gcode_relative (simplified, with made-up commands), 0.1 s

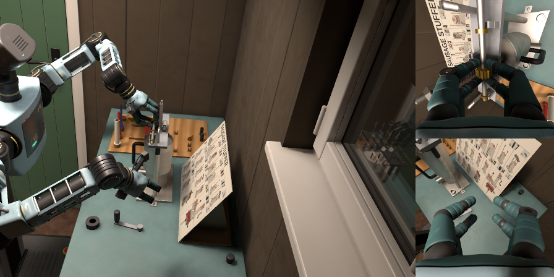R 534 -291 1079, 46 54 -71, 76 -64 0, 28, tips 19 -22 131, 19 22 131, -19 22 131, -19 -23 131. L 519 69 1084, 64 -1 -77, -77 4 -64, 4, tips 19 7 130, 19 -13 131, -19 -11 131, -19 9 130. Base. Camera 571 -1144 1870, 11 82 -57, 99 -4 13

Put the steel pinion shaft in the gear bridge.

T1 G91 G1 X0.0 Y0.0 Z0.0 A0.0 B0.0 C0.0 S28.6
T2 G91 G1 X0.1 Y0.0 Z-2.3 A0.0 B0.0 C0.0 S0.0
